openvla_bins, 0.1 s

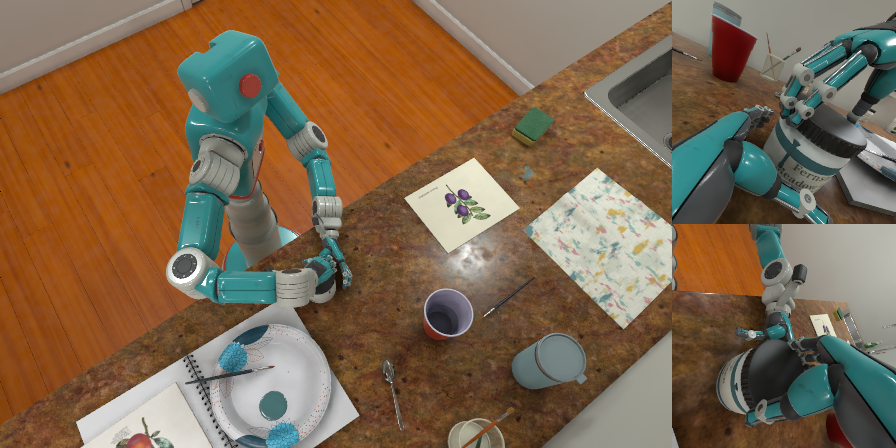R -43 112 1005, 0 43 90, 55 -75 36, 63, tips 9 -8 81, 14 70 82, 3 70 82, -9 67 80, -18 63 71. L -30 118 1046, -53 83 -19, -84 -48 23, 63, tips 10 23 71, 14 -86 72, 2 -86 72, -8 -86 70, -20 -82 56. Camera 1028, 0 -44 -90

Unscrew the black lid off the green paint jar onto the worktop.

130 125 129 128 135 140 211 128 128 128 128 128 128 128 128 128 128 128 128 128 128 128 128 128 128 128 128 128 255 128 128 128 128 128 128 128 128 128 128 128 128 128 128 128
